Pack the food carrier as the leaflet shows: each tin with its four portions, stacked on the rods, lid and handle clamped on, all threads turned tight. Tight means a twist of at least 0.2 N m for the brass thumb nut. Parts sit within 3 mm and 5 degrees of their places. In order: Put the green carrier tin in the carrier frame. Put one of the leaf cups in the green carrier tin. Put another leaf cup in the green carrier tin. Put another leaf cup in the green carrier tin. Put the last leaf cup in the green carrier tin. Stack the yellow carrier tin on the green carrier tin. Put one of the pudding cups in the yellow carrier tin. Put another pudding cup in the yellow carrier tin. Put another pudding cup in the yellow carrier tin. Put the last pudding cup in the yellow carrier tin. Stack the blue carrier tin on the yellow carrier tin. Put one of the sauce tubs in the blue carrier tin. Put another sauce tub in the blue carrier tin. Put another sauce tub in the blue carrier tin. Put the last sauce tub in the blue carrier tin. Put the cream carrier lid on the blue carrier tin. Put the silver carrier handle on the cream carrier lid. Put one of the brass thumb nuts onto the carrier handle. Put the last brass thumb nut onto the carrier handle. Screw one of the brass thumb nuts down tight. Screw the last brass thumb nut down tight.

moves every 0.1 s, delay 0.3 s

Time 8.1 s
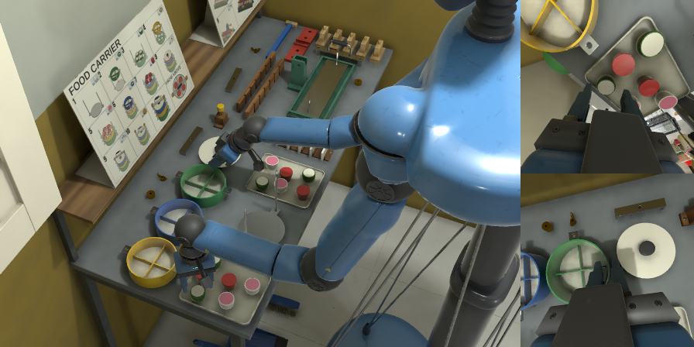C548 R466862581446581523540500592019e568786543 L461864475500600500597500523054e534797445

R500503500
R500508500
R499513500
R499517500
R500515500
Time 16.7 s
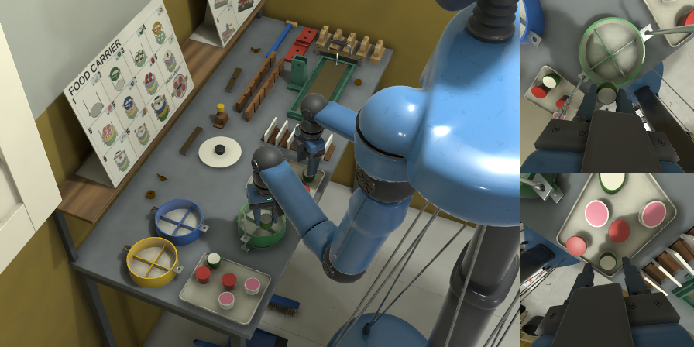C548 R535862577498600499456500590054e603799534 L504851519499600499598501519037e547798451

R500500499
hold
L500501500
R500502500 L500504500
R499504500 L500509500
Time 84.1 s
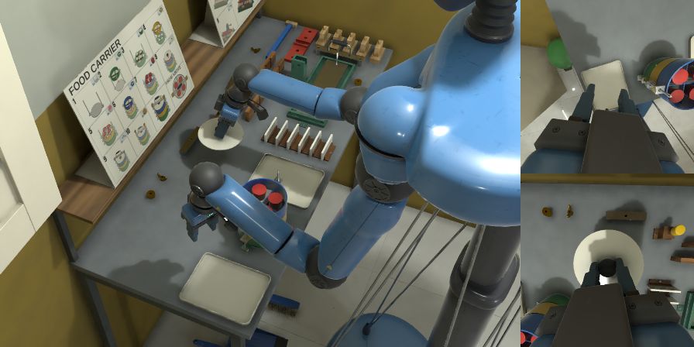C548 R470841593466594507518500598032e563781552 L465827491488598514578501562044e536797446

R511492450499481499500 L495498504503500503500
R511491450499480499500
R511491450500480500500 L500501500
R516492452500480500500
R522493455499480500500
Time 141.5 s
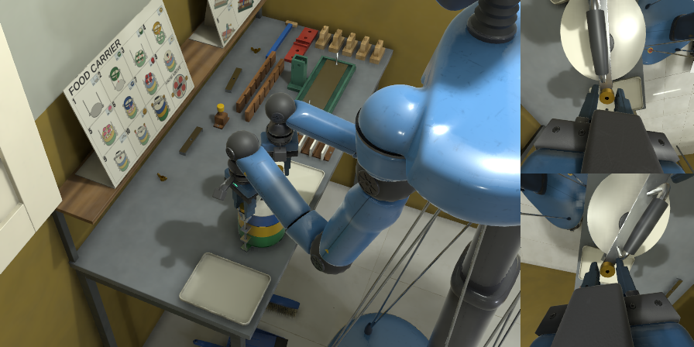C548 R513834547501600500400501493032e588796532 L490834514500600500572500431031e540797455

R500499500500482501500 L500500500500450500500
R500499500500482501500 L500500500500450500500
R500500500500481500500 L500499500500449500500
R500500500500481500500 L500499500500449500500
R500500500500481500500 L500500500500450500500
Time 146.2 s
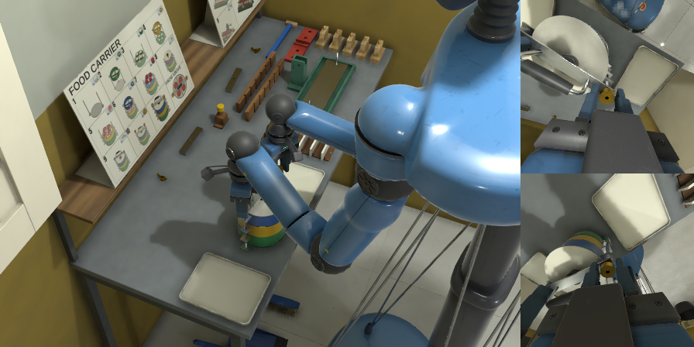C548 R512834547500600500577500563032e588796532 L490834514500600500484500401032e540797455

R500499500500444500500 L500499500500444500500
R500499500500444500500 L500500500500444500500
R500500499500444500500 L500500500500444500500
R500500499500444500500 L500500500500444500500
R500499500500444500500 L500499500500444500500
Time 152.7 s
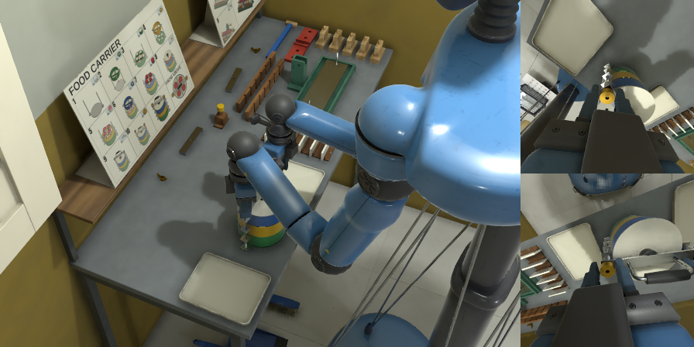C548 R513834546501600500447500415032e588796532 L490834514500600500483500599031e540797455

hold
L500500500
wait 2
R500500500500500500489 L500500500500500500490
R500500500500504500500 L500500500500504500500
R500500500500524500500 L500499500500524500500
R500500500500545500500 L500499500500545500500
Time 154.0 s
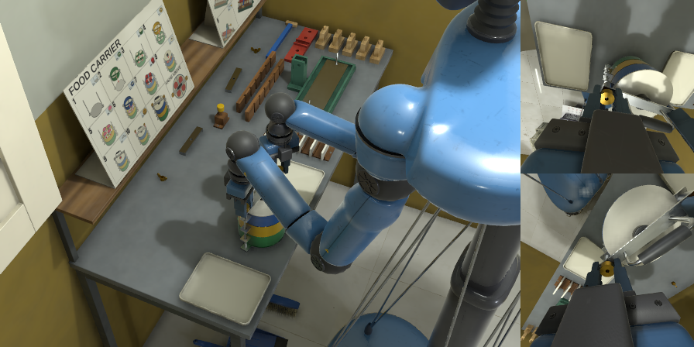C548 R512834547501600500405500469025e588796532 L490834514500600500550500587025e540797455

R500499500500556500500 L500500499500556500500
R500499500500556500500 L499500499500556501500
R500499500500556500500 L499500498500556501500
R499500500500556500500 L499500498500556500500
R499500500500556500500 L499500499500555500500
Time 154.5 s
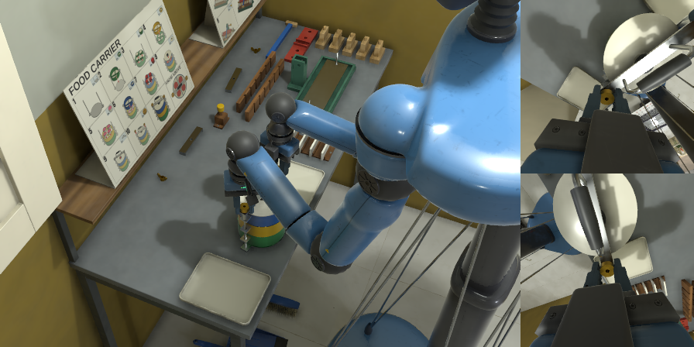C548 R513834547500600499421501561025e588796532 L490834514500600500600500508025e540797455

R499500500500556500500 L499500500500555501500
R499500500500556500500 L499500500500556501500
R499500500500556500500 L499500500500557500500
R500499500500552500510 L499500500500552500510
R500499500500532500507 L499500500500532500507
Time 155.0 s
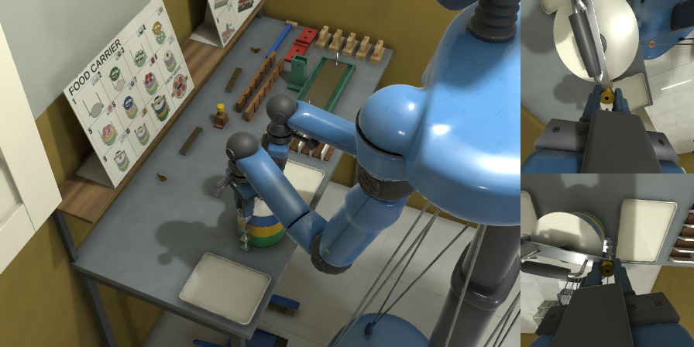C548 R513834546499600500527500596025e589796532 L490834514500600500545500411024e540797455

R500499500500511500500
hold
R500500500500496500500 L500500500500496500500
R500500500500475500500 L500499500500476500500
R500500500500454500500 L501499500500455500500
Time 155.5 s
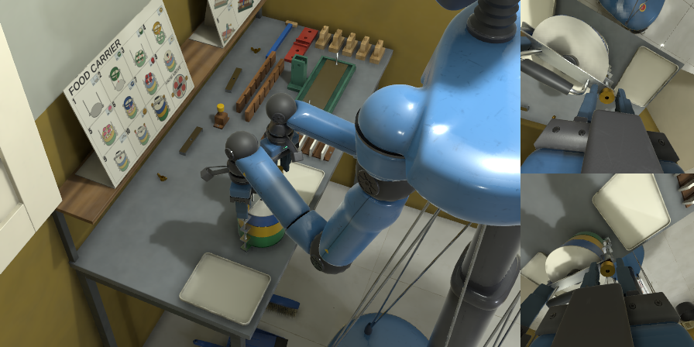C548 R512834546499600500578500563032e589796532 L490835514501600500485500401034e540797455

R500500500500446500500 L501500500500446500500
R500500500500445500500 L500500500500444500500
R501499500500444500500 L500500499500444500500
R501499500500444500500 L500499499500444500500
R500500500500444500500 L500499500500444500500
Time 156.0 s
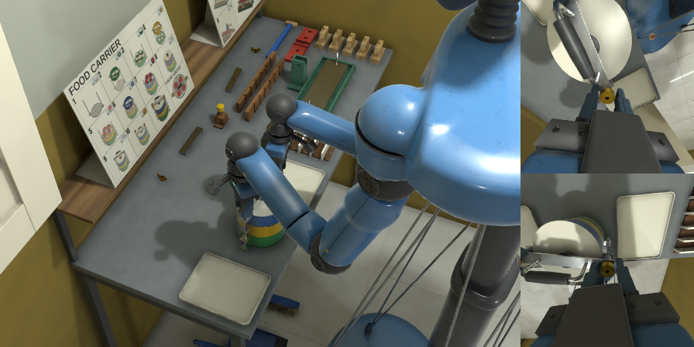C548 R512834547499600500520500598032e589796532 L490834514500600500551500414031e540797455

R500500500501444500500 L500500500500444500500
R500500500501444500500 L500500500500444500500
R500500499500444500500 L500500500500444500500
R500499499500444500500 L500499500500444500500
R500499500500444500500 L500499500500444500500
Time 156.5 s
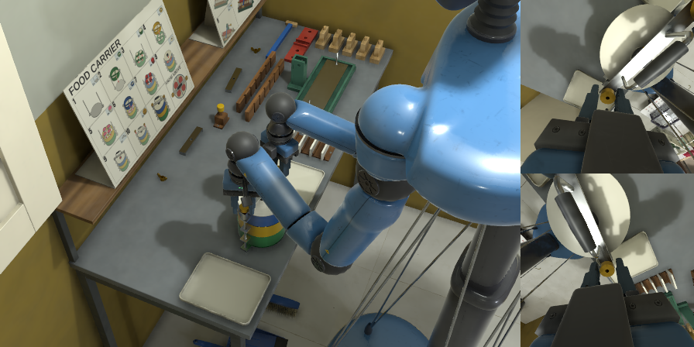C548 R512834547500600500423500563032e588796532 L490834514500600501600500505031e540797455

R500500500500444500500 L501500500500445500500
R500500500500444500500 L501500500500445500500
R500499500500444500500 L500500500500444500500
R500499500500448500489 L500500500500447500490
R500500500500468500500 L500500499500468500500
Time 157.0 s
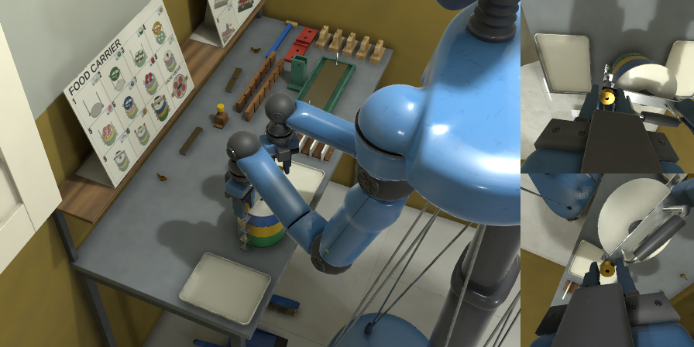C548 R512834546501600500408501461032e588796532 L490834514499600500543500590031e540797455

L500499499500490500500
hold
hold
L500499500500500500495
R501499500500504500500 L500499500500504500500
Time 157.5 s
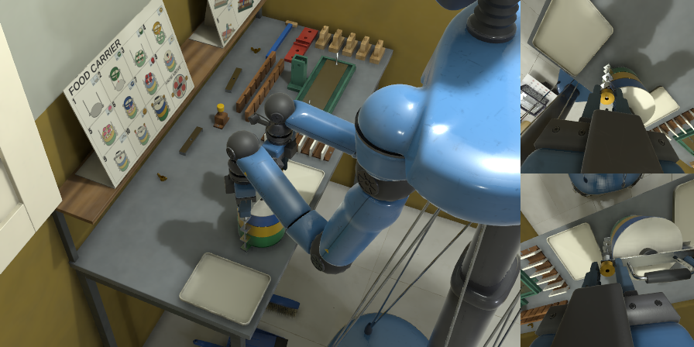C548 R512834547501600500446501416025e588796532 L490834514500600499483501599025e540797455

R501499500500524500496 L500499500500524500500
R501499500500545500500 L500499500500545500500
R501499500500554500500 L500499500500554500500
R500499499500556500500 L500499499500556500500
R500499499500556500500 L500499499500556500500
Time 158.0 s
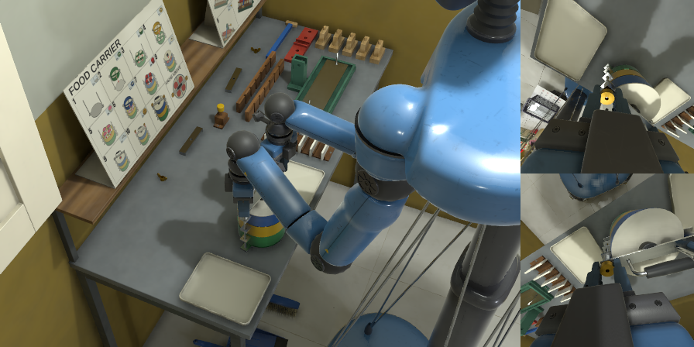C548 R512834547501600500427501432025e588796532 L490834514499600499509501600025e540797455

R500499499500556500500 L500499499500556500500
R500499499500556500500 L500499499500556500500
R500499500500556500500 L500499499500556500500
R500499500500556500500 L500499499500556500500
R500499500500556500500 L499499499500556500500
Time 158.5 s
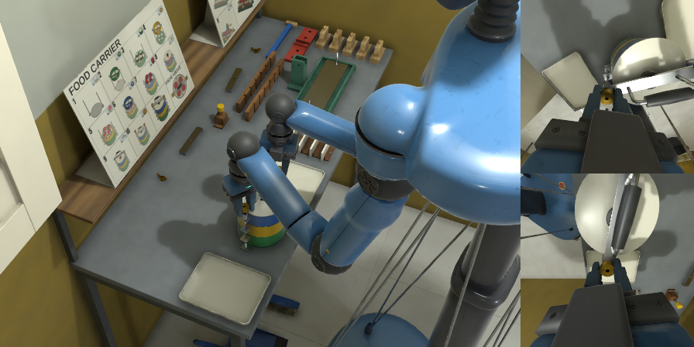C548 R513834547500600499405501533025e588796532 L490835514499600500592501539025e540797455

R500499500500556500500 L499499499499556500500
R500500500500556500500 L499499499499555500500
R499500500500556500500 L500499499500556500500
R499500501500556500500 L500500499500556500500
R500499501500556500500 L499500499500556500500
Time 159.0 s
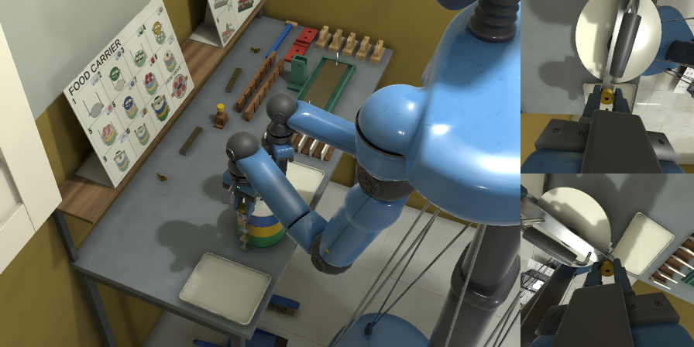C548 R513834546500600499474501596025e589796532 L490835514500600501584500446025e540797455

R500499501500552500500 L499500499500552500500
R500499501500532500500 L499500500500532500500
R500499501500511500500
hold
L499499500500500501500
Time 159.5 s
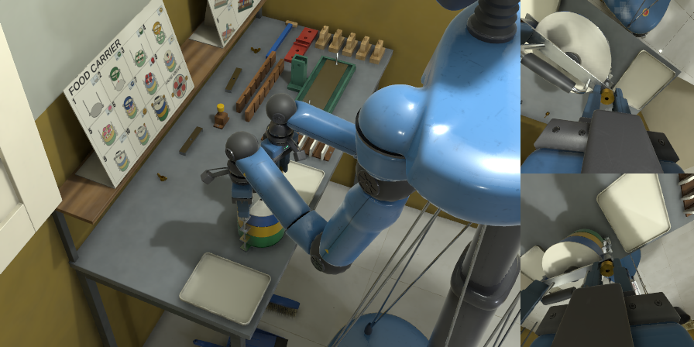C548 R512834546499600500571500570025e589796532 L490835514501600500494500400025e540797455

hold
hold
R500500500500500500500
hold
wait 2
R500500500500500500500
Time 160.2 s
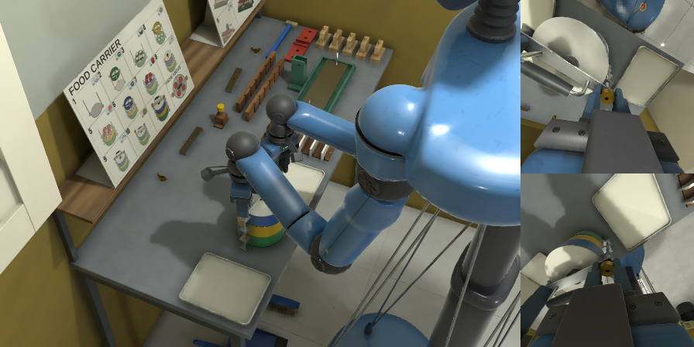C548 R512834546499600500578501563025e589796532 L490835514500600500484500401025e540797455

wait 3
R500500500500500500510 L500499500500500500510
R500500500500500500507 L500499500500500500507
hold
L500500500
hold
hold
L500500500500499500500
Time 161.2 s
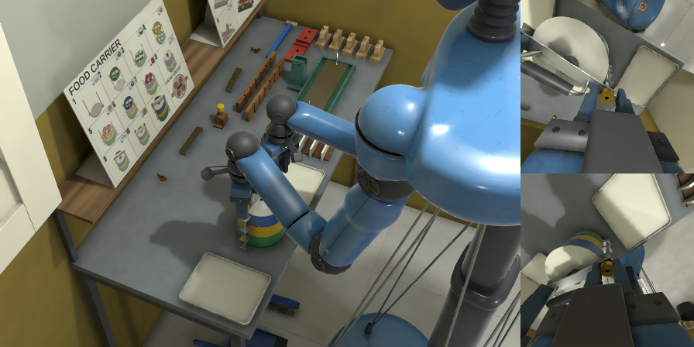C548 R512834546499600500578501563030e589796532 L490834514500600500484500401035e540797455

R500499500500485500500 L500500500500486500500
R500499500500464500500 L500499500500465500500
R501499500500452500500 L500499500500452500500
R501499500500447500500 L500500500500447500500
R500500500500445500500 L500500500500445500500
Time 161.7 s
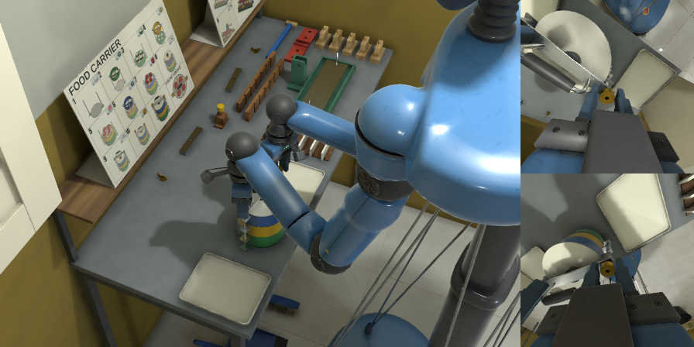C548 R512834546499600500566501575032e589796532 L490835514500600500501500400032e540797455

R500500500500444500500 L501499500500444500500
R500499500500444500500 L501499500500444500500
R500499500500444500500 L500500499500444500500
R500500500500444500500 L500500499500444500500
R501500500500444500500 L500500500500444500500
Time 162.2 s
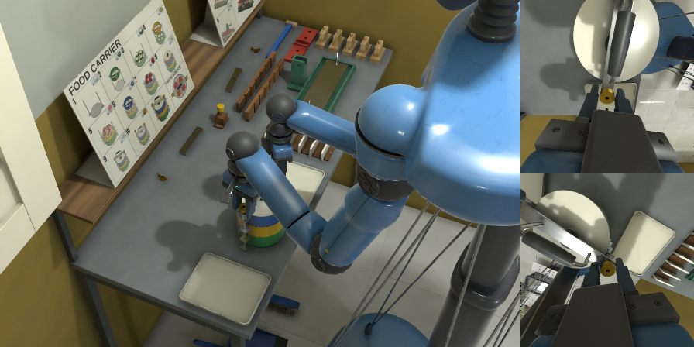C548 R512834546500600499479501598032e588796532 L490834514500600500581501442032e540797455

R501499500500444500500 L500500500500444500500
R500499500500444501500 L500499500500444500500
R500500500500444501500 L500499500500444500500
R500500500501444500500 L500500500500445500500
R500500500501444500500 L500500499500445500500
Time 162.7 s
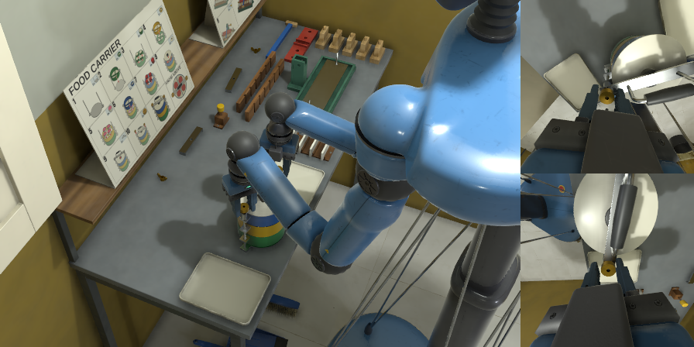C548 R513834546501600499404501527032e588796532 L490835514499600500590501544032e540797455

R500500500500444500500 L500500499500444500500
R500500500500455500490 L500500500500455500489
R500499500500478500500 L500499500500478500500
L500499500500494500500
hold
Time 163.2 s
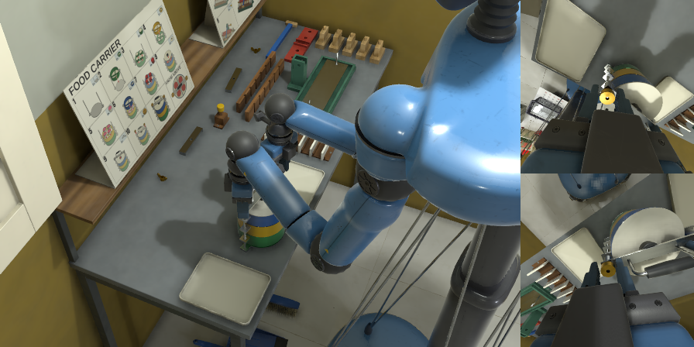C548 R513834546501600500431501427032e588796532 L490835514500600499503501600032e540797455

R500500500500500500500
hold
hold
R501500500500500500495
R501500500500511500500 L501500500500511500495
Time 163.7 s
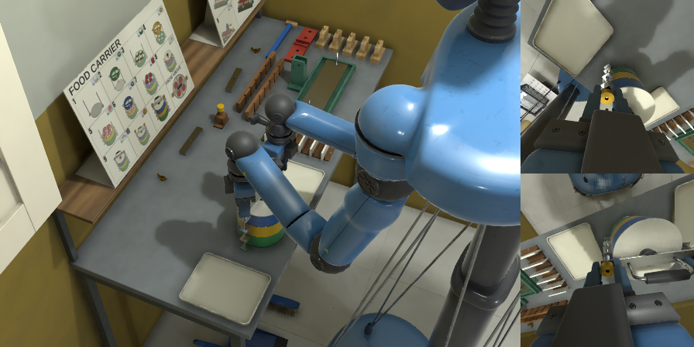C548 R512834546501600500447501415026e588796532 L490834514500600499483501599025e540796455

R501500500500534500500 L501500500500534500500
R501500500500550500500 L501500500500550500500
R501500500500555500500 L501500500500555500500
R501500500500556500500 L500500499500556500500
R501500500500556500500 L500500499500556500500
R501500500500556500500 L500500499500556500500
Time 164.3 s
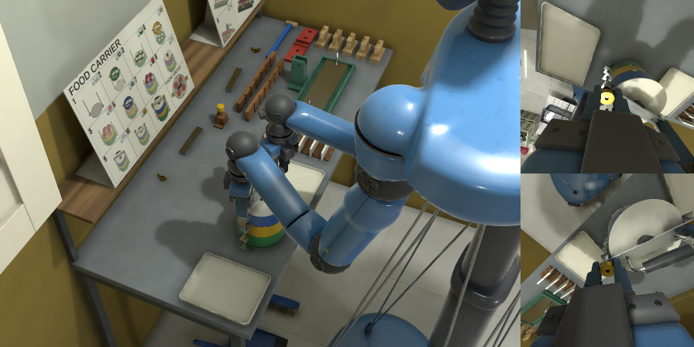C548 R512834546501600500415501447025e588796532 L490834514500600499528501596025e540797455

R501500500500556500500 L500500499500556500500
R501500500500556500500 L500500499500556500500
R501500500500556500500 L500500499500555500500
R501500500500556500500 L499500499500555500500
R501500500500556500500 L499500499500556501500
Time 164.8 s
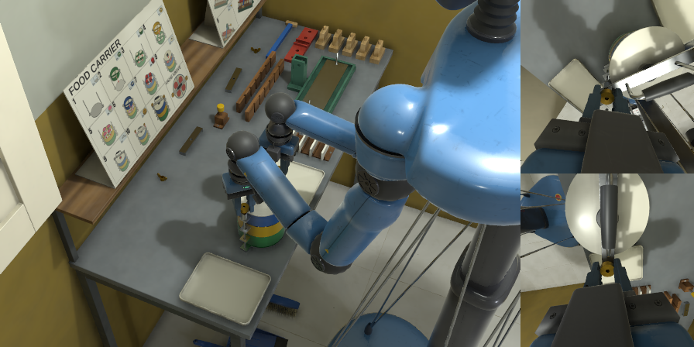C548 R512834546500600499413500550025e588796532 L490834514500600500598500520025e540797455

R501500500500556500500 L499500499500556501500
R501500500499556500500 L499500499500556500500
R501500500499556500500 L499500500500556500500
R501500500499556499500 L499500500500556501500
R501500500500545499510 L499500500500545501510
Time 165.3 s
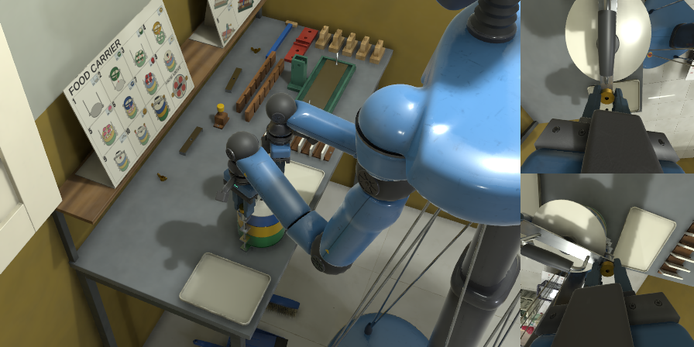C548 R512834546499600500493500600025e589796532 L490835514500600501572500431024e540797455

R501500500500522500507 L499500500500522500507
hold
hold
R500500500500500500500
hold
